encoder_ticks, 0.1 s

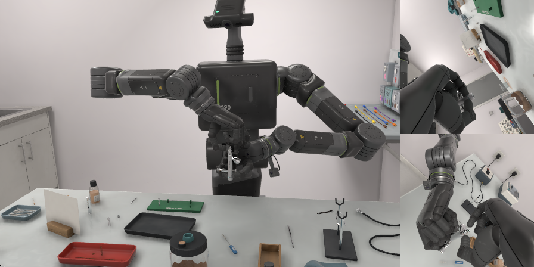R joints 100 36 -94 95 120 -58 -37, 446 -41 217, 0 4 -100, 1 100 4, 8, tips 18 31 107, 18 64 108, 6 43 74, -10 40 66, -22 39 59. L joints 47 36 -70 121 15 -26 -41, 450 -48 151, 92 -34 -22, 34 94 0, 0, tips 18 -35 106, 19 -55 108, 7 -45 62, -11 -43 55, -23 -42 51. Torso joints 370. Base. Camera 1377 -71 502, -97 -5 -24, -4 100 -4
3189,2461,980,3131,3418,1388,1628,8,18,31,107,18,64,108,6,43,74,-10,40,66,-22,39,59,2587,2460,1250,3420,2219,1747,1587,0,18,-35,106,19,-55,108,7,-45,62,-11,-43,55,-23,-42,51,370,0,0,2048

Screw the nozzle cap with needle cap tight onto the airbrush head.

3130,2372,1052,2973,3513,1169,1308,8,18,30,106,18,63,108,6,44,74,-10,40,66,-21,39,59,2586,2460,1251,3421,2218,1747,1587,0,19,-55,94,24,-35,90,7,-45,62,-11,-43,55,-22,-42,50,370,0,0,2048
